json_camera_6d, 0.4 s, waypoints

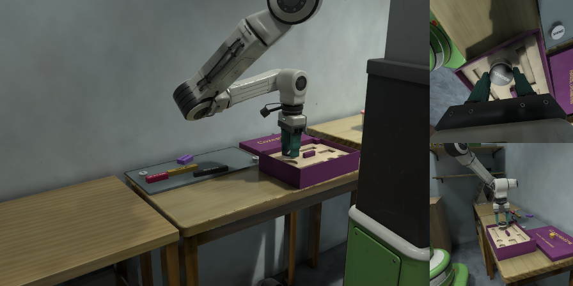R 244 24 1327, 2 95 31, -31 -29 91, 50. Base. Camera 535, -2 -95 -31
{"arm": {"position": [0.244, 0.024, 1.327], "rotation": [-0.950, 0.111, -0.292, -0.312, -0.287, 0.906], "gripper": 0.050}, "base": [0.000, 0.000, 0.000]}

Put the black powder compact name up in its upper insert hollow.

{"arm": {"position": [0.244, 0.047, 1.334], "rotation": [-0.950, 0.114, -0.291, -0.312, -0.290, 0.905], "gripper": 0.047}, "base": [0.000, 0.000, 0.000]}
